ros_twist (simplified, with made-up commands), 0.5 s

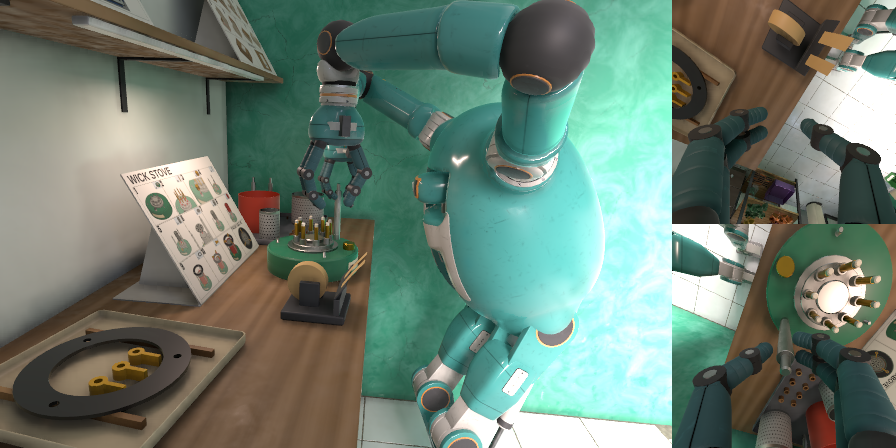R 356 -155 188, 0 0 -100, 95 32 0, 22, tips 0 -21 145, 12 17 145, -12 20 147. L 402 287 257, 1 0 -100, -96 -27 -1, 35, tips 0 27 145, 12 -25 146, -12 -25 147. Base. Camera 452 980 386, -8 -97 -24, -100 7 4

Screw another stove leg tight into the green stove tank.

right_twist: {linear: {x: 0.000, y: 0.000, z: 0.042}, angular: {x: 0.00, y: 0.00, z: -0.01}}
right_gripper: {position: 0.024}
right_thumb: {thumb_x: 0.000, thumb_y: 0.002, thumb_z: 0.001}
right_index: {index_x: 0.000, index_y: -0.011, index_z: 0.000}
right_middle: {middle_x: 0.000, middle_y: 0.000, middle_z: 0.000}
left_twist: {linear: {x: 0.000, y: 0.000, z: 0.000}, angular: {x: 0.00, y: 0.00, z: 0.00}}
left_gripper: {position: 0.035}
left_thumb: {thumb_x: 0.000, thumb_y: 0.000, thumb_z: 0.000}
left_index: {index_x: 0.000, index_y: 0.000, index_z: 0.000}
left_middle: {middle_x: 0.000, middle_y: 0.000, middle_z: 0.000}
cmd_vel: {linear: {x: 0.000, y: 0.000}, angular: {z: 0.000}}
